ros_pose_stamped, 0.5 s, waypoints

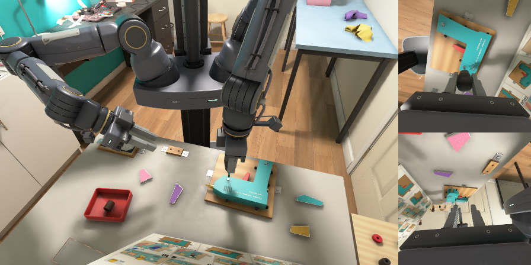R 412 -134 163, 0 78 -62, -100 0 0, 30. L 470 81 122, 1 -3 -100, 99 -14 1, 31. Base. Camera 850 -16 616, -72 2 -70, 6 100 -2
right_pose: {position: {x: 0.4122, y: -0.1336, z: 0.1632}, orientation: {x: -0.636, y: 0.638, z: 0.308, w: 0.306}}
right_gripper: {position: 0.0296}
left_pose: {position: {x: 0.4696, y: 0.0806, z: 0.1219}, orientation: {x: 0.755, y: 0.655, z: -0.007, w: 0.012}}
left_gripper: {position: 0.0310}
base: {forward: 0.0000, left: 0.0000, turn_left: 0.000}

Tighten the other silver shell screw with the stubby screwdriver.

right_pose: {position: {x: 0.4121, y: -0.1336, z: 0.1632}, orientation: {x: -0.636, y: 0.638, z: 0.308, w: 0.307}}
left_pose: {position: {x: 0.4666, y: 0.0792, z: 0.1247}, orientation: {x: 0.242, y: 0.970, z: 0.002, w: 0.013}}
left_gripper: {position: 0.0000}
